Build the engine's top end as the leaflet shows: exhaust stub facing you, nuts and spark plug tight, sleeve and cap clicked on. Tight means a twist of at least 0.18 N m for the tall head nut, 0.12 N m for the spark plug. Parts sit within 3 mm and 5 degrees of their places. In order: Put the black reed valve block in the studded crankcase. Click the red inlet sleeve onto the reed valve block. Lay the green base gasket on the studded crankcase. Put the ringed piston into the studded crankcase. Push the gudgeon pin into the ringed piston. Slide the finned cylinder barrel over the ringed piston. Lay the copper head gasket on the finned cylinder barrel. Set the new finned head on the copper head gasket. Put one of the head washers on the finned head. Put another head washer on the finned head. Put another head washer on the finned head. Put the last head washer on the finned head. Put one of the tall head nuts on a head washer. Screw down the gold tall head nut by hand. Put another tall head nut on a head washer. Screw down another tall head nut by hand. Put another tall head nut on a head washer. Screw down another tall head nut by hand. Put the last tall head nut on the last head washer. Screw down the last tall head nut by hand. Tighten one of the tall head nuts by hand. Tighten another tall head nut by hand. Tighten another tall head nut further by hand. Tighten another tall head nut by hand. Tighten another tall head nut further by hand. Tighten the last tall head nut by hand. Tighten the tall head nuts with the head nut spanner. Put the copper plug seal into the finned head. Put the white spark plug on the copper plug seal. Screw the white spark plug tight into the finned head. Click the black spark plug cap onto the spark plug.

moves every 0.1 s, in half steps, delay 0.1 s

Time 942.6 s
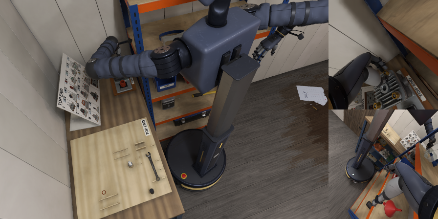C556 R647723492500600500412500452096t515488623i521606624m504606625r487607622l472604602e669623449 L420737517500600500527500404017t515469625i524437626m506437626r490460566l479461560e422664417

Lt500495499i500507499m500506499
Lt500500499i500507499m500506499
Li499502499m500506499
Lm500505500
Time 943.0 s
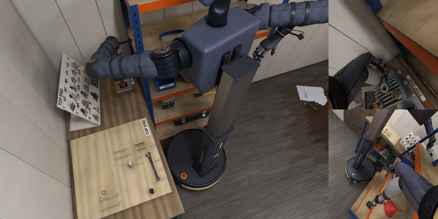C556 R647723492500600500412500452096t515488623i521606624m504606625r487607622l472604602e669623449 L420737517500600500527500404008t515467625i525444626m506444625r490460566l479461560e422664417

Lt501492498i498506498m500501499r500500499
Lt502479493i498512496m500505496r500500497l500500498
Lt504471488i497517493m499510493
Lt503480493i497513495m500505497r500500497l501500497
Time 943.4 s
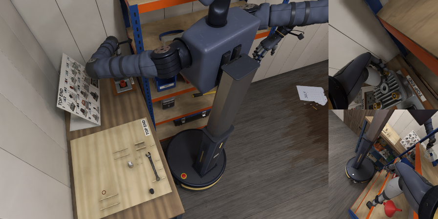C556 R647723492500600500412500452096t515488623i521606624m504606625r487607622l472604602e669623449 L420737517500600500527500404004t515466624i524444626m506449624r490460565l479461559e422664417

Lt503481493i495514494m500502499r500500497
Lt503482493i495514495m500501500r500500497l501499497
Lt503484493i496516494m500503499r500500497
Lt503485492i496517492m500505497r500500497l500500498
